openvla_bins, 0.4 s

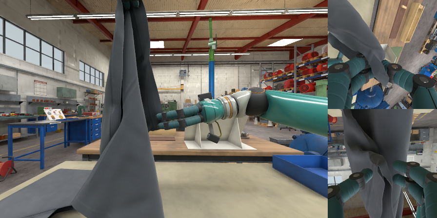R -2 28 305, -98 20 2, -2 1 -100, 29, tips 0 -23 145, 12 23 147, -12 23 146. L -85 -277 302, 8 74 67, -19 -65 74, 0, tips 0 2 141, 12 -8 145, -12 -8 145. Base. Head 0 0. Camera 313, 0 -100 0

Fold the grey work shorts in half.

128 128 128 128 128 128 31 128 133 128 128 124 128 128 125 128 128 128 128 128 128 128 1 128 128 128 128 128 128 128 128 128 128 128 128 128 128
